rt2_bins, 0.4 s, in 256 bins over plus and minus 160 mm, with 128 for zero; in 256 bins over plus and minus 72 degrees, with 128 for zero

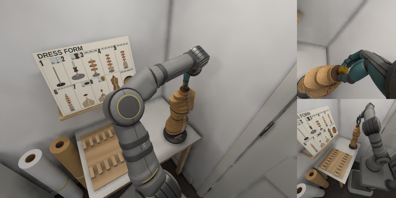R 264 -427 422, 1 1 -100, 49 -87 0, 21, tips 12 18 104, 20 51 105, 5 52 105. Base. Camera -2 99 830, 52 -52 -67, -71 -71 0

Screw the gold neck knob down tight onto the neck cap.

0 127 127 128 128 128 51 235 128 128 128 128 128 128 128 128 128 128 128 128
